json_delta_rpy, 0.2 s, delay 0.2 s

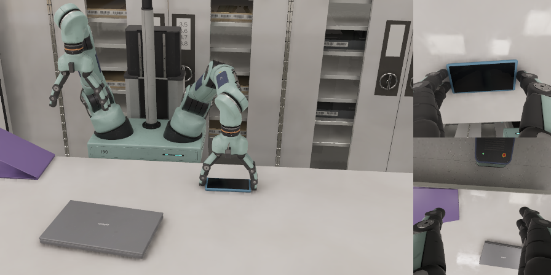R 608 -123 230, 0 0 -100, 0 100 0, 152, tips 0 -92 177, 15 90 178, -15 90 178. L 725 391 20, 0 0 -100, 1 -100 0, 145, tips 0 85 177, 15 -82 178, -15 -82 178. Camera 2176 414 887, -90 -6 -44, -7 100 1

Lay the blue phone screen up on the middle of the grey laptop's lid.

{"left": {"position": {"x": -0.9, "y": -5.9, "z": 12.6}, "rotation": {"roll": -0.1, "pitch": -0.4, "yaw": 0.0}, "grip": 0.85}}
